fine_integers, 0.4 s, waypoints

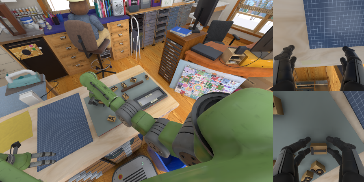R 590 28 34, 0 0 -100, 58 82 0, 41, tips 18 -28 147, 18 29 147, -18 32 147, -18 -32 147. L 344 405 67, 0 0 -100, 0 -100 0, 126, tips 18 74 147, 18 -74 147, -18 -74 147, -18 74 147. Base. Head -26 51. Camera 102 -31 698, 56 -27 -78, -44 -90 0
59007,2813,3437,9521,29935,-61,4108,1842,-2817,14665,1842,2891,14662,-1842,3153,14696,-1842,-3164,14698,34365,40483,6675,31403,-4,-31,12610,1842,7401,14657,1842,-7408,14653,-1842,-7408,14653,-1842,7408,14653,0,0,0,-4513,8962

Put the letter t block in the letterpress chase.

59036,2738,4338,9521,29935,-60,2677,1842,-2712,14622,1842,2792,14639,-1842,2709,14609,-1842,-2728,14616,34365,40498,6669,31403,-4,-16,12610,1842,7401,14657,1842,-7408,14653,-1842,-7408,14653,-1842,7408,14653,15,-4,3,-4505,8962
